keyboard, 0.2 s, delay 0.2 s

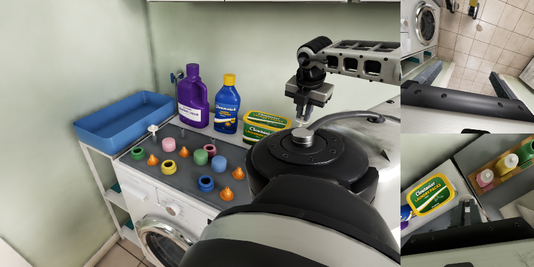R 328 300 542, 25 94 23, 66 1 -75, 13. L -365 63 -60, 0 100 0, -45 0 -89, 110. Base. Head -63 34. Camera 514, 0 56 83, 100 0 0

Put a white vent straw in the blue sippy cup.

R> d33 r2 s14 e2 x4
